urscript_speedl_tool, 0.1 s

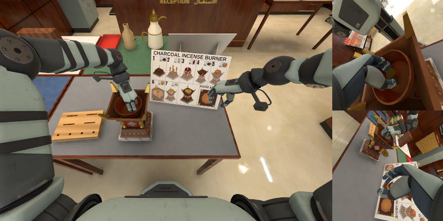R 193 388 301, 1 100 -1, -86 1 51, 26, tips 13 20 104, 20 58 105, 6 58 105, -8 34 55. L -157 462 338, -1 100 1, -52 -1 85, 25, tips 11 -18 104, 20 -57 105, 5 -55 105, -8 -35 48. Base. Head 0 55. Camera 657, 0 82 57, 100 0 0

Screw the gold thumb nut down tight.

speedl(in_tool([0.000, 0.000, 0.000, 0.00, 0.00, 0.00]), a=5) # right
rq_move(173) # right
set_thumb([0.000, 0.000, 0.000]) # right
set_index([0.000, 0.000, 0.000]) # right
set_middle([0.000, 0.000, 0.000]) # right
set_ring([0.000, 0.000, 0.000]) # right
speedl(in_tool([0.000, 0.006, 0.004, 0.05, -0.04, -2.21]), a=5) # left
rq_move(147) # left
set_thumb([0.004, 0.014, -0.009]) # left
set_index([0.000, 0.000, 0.000]) # left
set_middle([-0.001, -0.037, 0.001]) # left
set_ring([0.000, 0.010, 0.031]) # left
set_base([0.000, 0.000, 0.00])
set_head([0.00, 0.00])
